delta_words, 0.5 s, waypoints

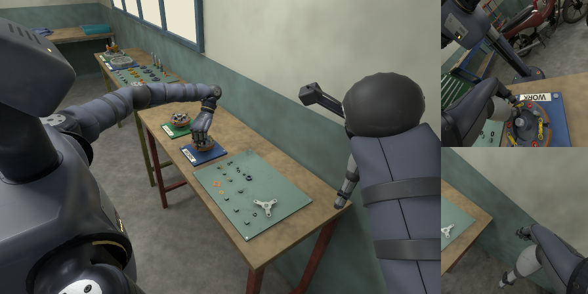R 247 316 303, 0 100 0, 83 0 56, 96, tips 15 -12 123, 21 106 124, 4 106 125, -13 107 122, -28 104 102. L -99 605 848, -3 100 -6, 46 7 88, 0, tips 14 -36 126, 16 -56 127, 6 -44 65, -10 -41 57, -22 -41 52. Base. Camera 672, 0 60 80, 100 0 0

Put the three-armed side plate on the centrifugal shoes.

R right 0 tipaway 0 L right 0 tipaway 0 open 5t500505500i500495499m500501504r500500506l500501504 B500500501
